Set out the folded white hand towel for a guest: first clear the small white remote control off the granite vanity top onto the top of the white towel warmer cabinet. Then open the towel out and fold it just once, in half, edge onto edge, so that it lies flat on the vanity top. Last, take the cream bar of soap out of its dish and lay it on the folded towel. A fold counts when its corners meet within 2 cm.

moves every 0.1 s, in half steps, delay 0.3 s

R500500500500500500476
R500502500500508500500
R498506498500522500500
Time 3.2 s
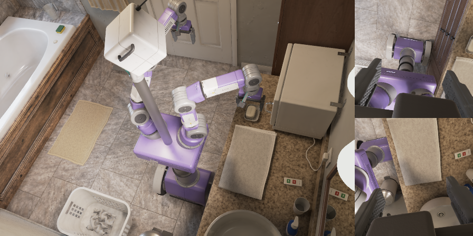C558 R533799437500600500594500466094e461759428 L458792547500600500594500466094e412771503

R496512498500540500500
R494516496500558500500
R494518494500568500500
R494520494500574500500e487498535
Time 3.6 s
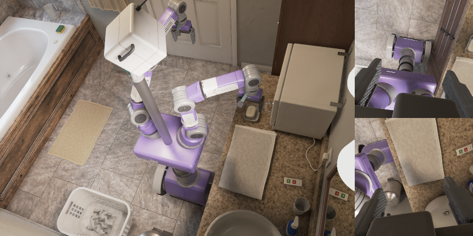C558 R533800436500600500589500455081e460759428 L458792547500600500594500466094e412771503

R494522496500578500500
R494522496500578500500
R492520493500578500500
R492520493500578500500e495502540
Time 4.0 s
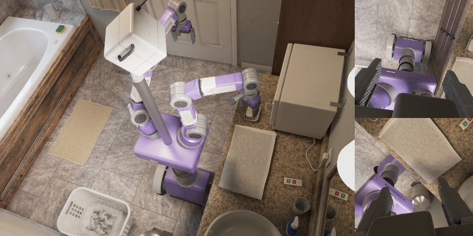C558 R532804435500600500554500416070e458758434 L458792547500600500594500466094e412771503

R494520494500578500500e499502544
R494520496500578500500e499504542
R494522494500578500500e501504540
R492522493500578500500e503504542
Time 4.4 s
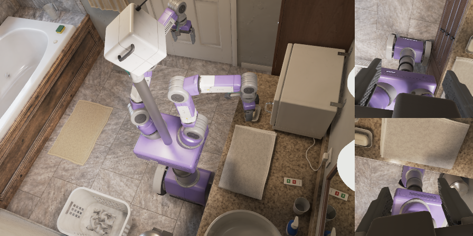C558 R530809434500600500489500401070e456759444 L458792547500600500594500466094e412771503

R492520493500574500500e505506540
R494518496500568500500e507506537
R496514498500554500500e506506529
R498510498500538500500e505504520
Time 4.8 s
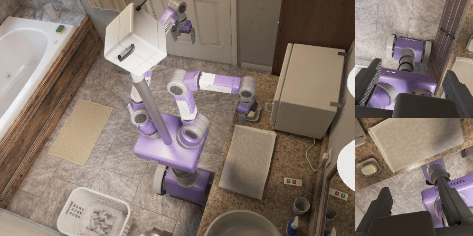C558 R529814432500600500441500419070e456759451 L458792547500600500594500466094e412771503

R498506498500522500500e503502512
hold
hold
R502502498
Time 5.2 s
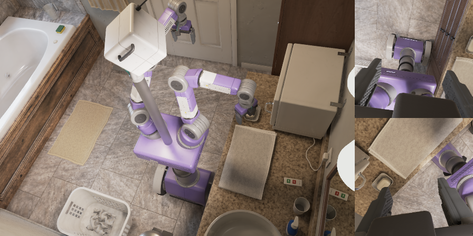C558 R528817432500600500416500446070e458760458 L458792547500600500594500466094e412771503

R511518491498494498500
R523536482498490496500
R538558471496486494500
R551578460493482491500
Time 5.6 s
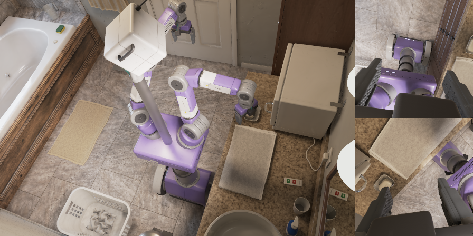C558 R529818431501600499416500446070e458760458 L458792547500600500594500466094e412771503

R560594452491476489500e553494466
R566602449491474487500e565498457
R568606447491474487500e574502445
R568608447491474487500e581508440
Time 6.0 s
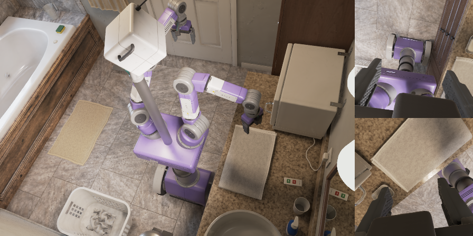C558 R537832424505600496422502437070e464759453 L458792547500600500594500466094e412771503

R570606445491474487500
R570606445491472487500
R570606445491472487500
R568608445491474487500
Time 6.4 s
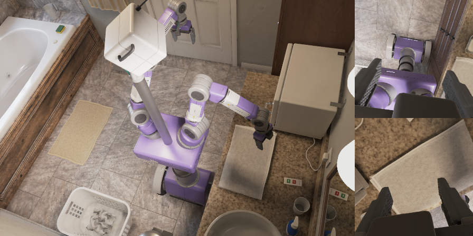C558 R552855413515599492436503423070e480759442 L458792547500600500594500466094e412771503

R568606445491474487500
R568604447491474487500
R564598451491476487500
R555588458493480489500
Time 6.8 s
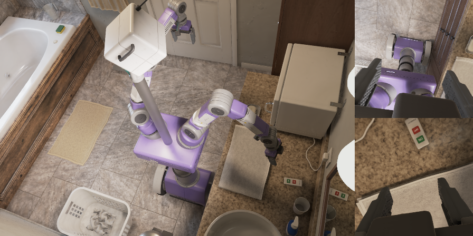C558 R567879401525596490454503411070e500767425 L458792547500600500594500466094e412771503

R543572467495486492500
R532560474496492496500
R528554480498496498500
R525554484498498498500
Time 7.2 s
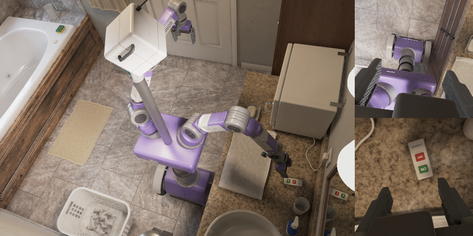C558 R580899391534594490469501405070e516782412 L459792547500600500594500466094e412771503

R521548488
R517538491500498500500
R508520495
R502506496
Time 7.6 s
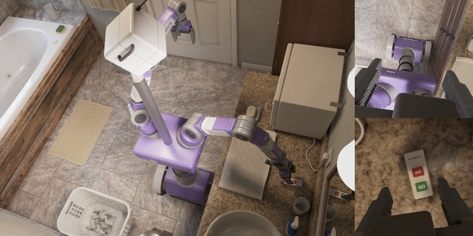C558 R586912387536593490472500404070e524794406 L458792547500600500594500466094e412771503

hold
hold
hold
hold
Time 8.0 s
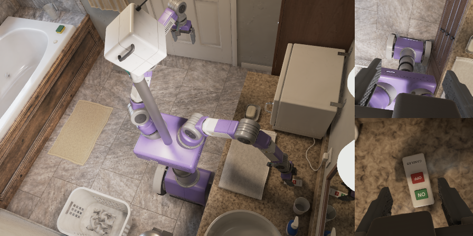C558 R588915386536593490473500404070e526799404 L458792547500600500594500466094e412771503

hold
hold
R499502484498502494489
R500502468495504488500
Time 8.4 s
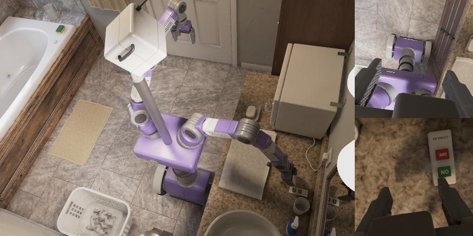C558 R588915386536593490473500404070e526799405 L458792547500600500594500466094e412771503

R499504458495506484500
R500504452495506482500
R501504458495506484500
R500502470495504488500
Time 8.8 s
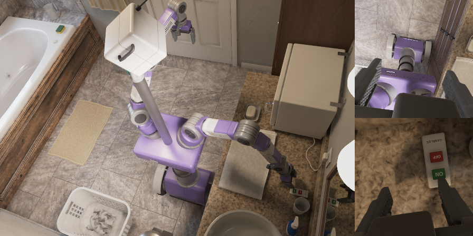C558 R588916382541590487471500404069e526799403 L458792547500600500594500466094e412771503

R499502486
hold
R500500498
hold
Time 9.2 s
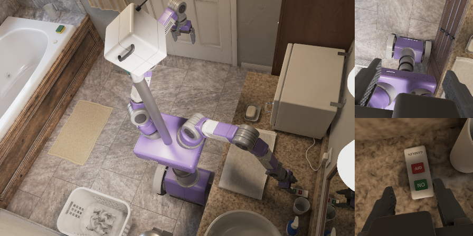C558 R588916373550585483468500405059e524801398 L458792547500600500594500466094e412771503

hold
R502504500
R504508498500502498500
R506510496
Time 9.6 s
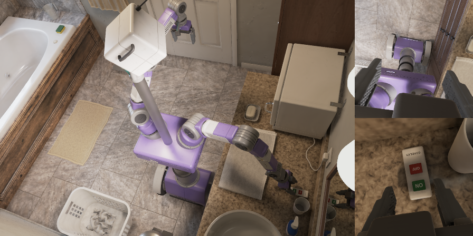C558 R588916373550585483468500405059e524802398 L458792547500600500594500466094e412771503

R506508494500500500500
R504508494
R502508496
R502508496
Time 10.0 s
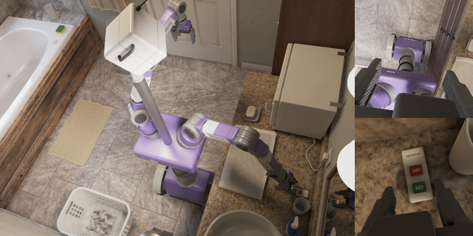C558 R589918373551584482467500406059e525803398 L458792547500600500594500466094e412771503

R504508496
R502510498
R500512500
R500510500
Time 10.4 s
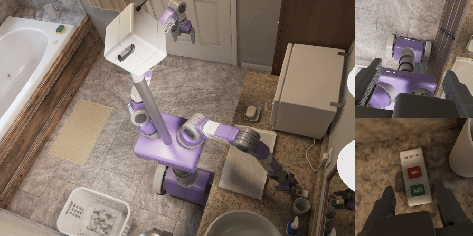C558 R590920372550585482467500406059e525805396 L458792547500600500594500466094e412771503

R500510500
R500510500
R500510500e508508505
R500510500
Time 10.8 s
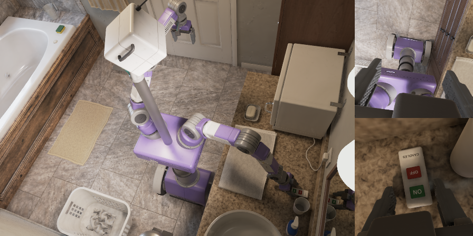C558 R590922372550585482467500406059e526807396 L458792547500600500594500466094e412771503

R500512502
R500512500
R500500500
hold
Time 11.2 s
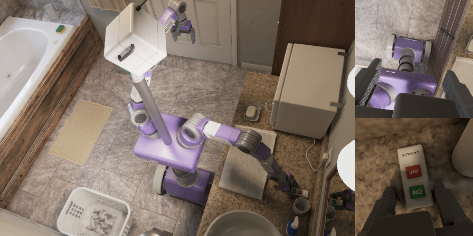C558 R590924372551584482467500406059e527809397 L458792547500600500594500466094e412771503

hold
hold
hold
hold
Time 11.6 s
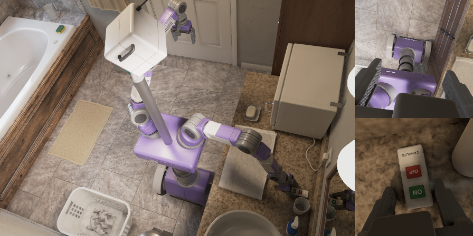C558 R590924372550585483467500406059e527809397 L459792547500600500594500466094e412771503

R500498498500500500472
hold
hold
hold
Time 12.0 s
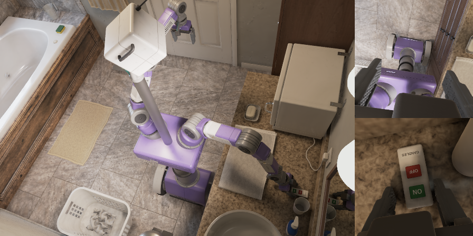C558 R590924372550585482467500406059e527809397 L458792547500600500594500466094e412771503

hold
hold
hold
hold
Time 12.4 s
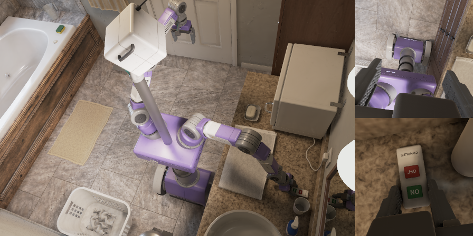C558 R590924371550585482467500406039e527808397 L458792547500600500594500466094e412771503

hold
R498478506500500500490
R495454512
R493436520500498500500
R494426530500496502500
R501410546500494502500
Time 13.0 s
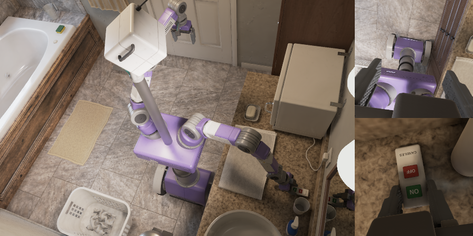C558 R589921372550585482467500406039e527807397 L459792547500600500594500466094e412771503

R503398562500492500500
R503390568500490500500
R503386568500490500500
R505386571502490500500
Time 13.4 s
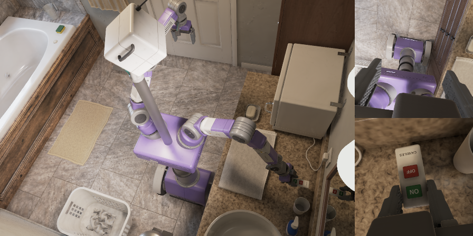C558 R589900382551585484471500404039e519788406 L459792547500600500594500466094e412771503

R505386571502490500500
R505388569500490500500
R505388571500490500500
R505386573500490500500e450462575
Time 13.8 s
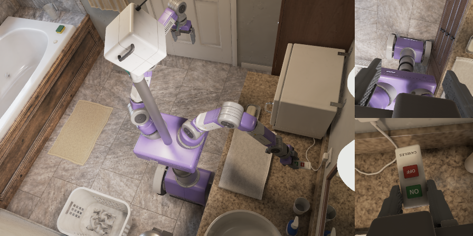C558 R589877396552585488477500403039e509776414 L458792547500600500594500466094e412771503

R505384573500490500500e450470558
R508372581502488500500e446472548
R506386579500490500500
R510416581500490500500
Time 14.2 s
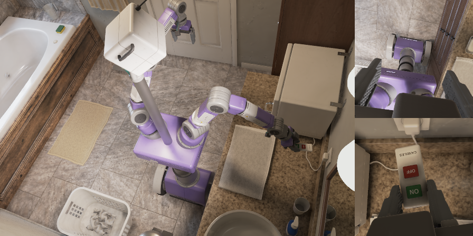C558 R590855410552585491484499401039e499766428 L458792548500600500594500466094e412771503

R515432591500490500500
R521450602500488500500
R522466612500488500500
R525484620500486500500
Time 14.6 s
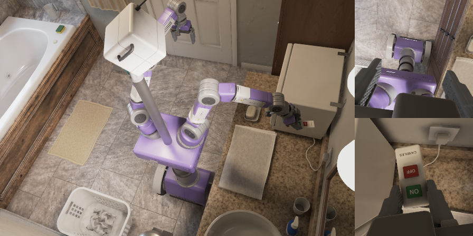C558 R591832429553585496493500400039e489761436 L458792547500600500594500466094e412771503

R529496624502486500500
R531504627502486498500
R529506624500488498500
R524506608500488498500e585552484
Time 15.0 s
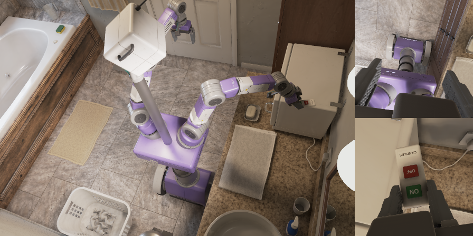C558 R596825454552585501502499400039e493763436 L458792547500600500594500466094e412771503

R520510586500490498500
R514516553
R506524529500498500500
R503532510500498500500
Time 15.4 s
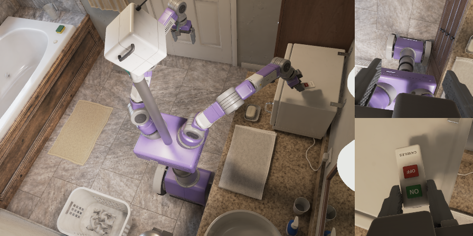C558 R603827481552585506512500401039e514775430 L459792547500600500594500466094e412771503

R502536504
R500538500
R500534500
R500520500
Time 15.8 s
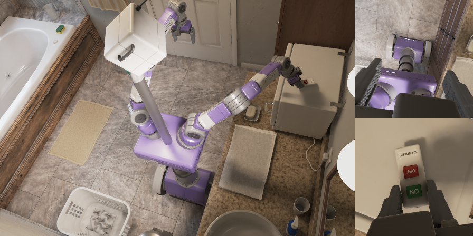C558 R604834485552585507514500401039e517778431 L458792547500600500594500466094e412771503

R498506500
hold
hold
R500500500500500500516
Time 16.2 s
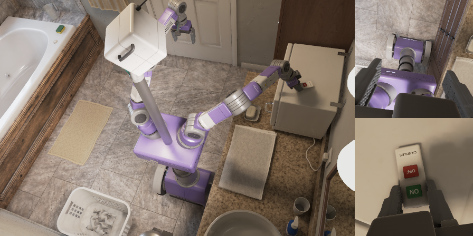C558 R604838486552585507514500401039e518778431 L458792547500600500594500466094e412771503

hold
hold
hold
hold
hold
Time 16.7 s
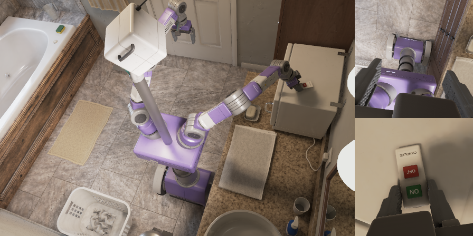C558 R603839485552585507514500401048e518778431 L458792547500600500594500466094e412771503

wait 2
R498496498
R488480497
R474464494 L500500500500500500461
R461454485 L504508498502504498500
R450454472502500498500 L512518495504510496500
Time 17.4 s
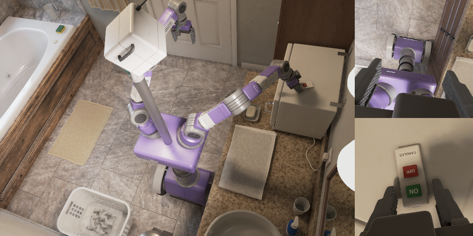C558 R603838485552585507514500401055e518778431 L459792547500600500594500466094e412771503

R437474453502498498500 L529534488506522494500
R430494439 L541550485511532491500
R427502424500498498500 L551564482515538489500
R420500414500498496500 L560572478515544487500
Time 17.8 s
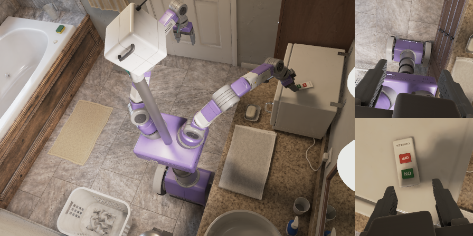C558 R594829481553584508514501401055e506769432 L461795547502600502592499460072e410770501

R418506414502496496500 L564576477515546487500
R426520420502496496500 L564578475515546485500
R440542437500496496500 L568582475515544485500
R457566457500496496500 L570586477511542485500
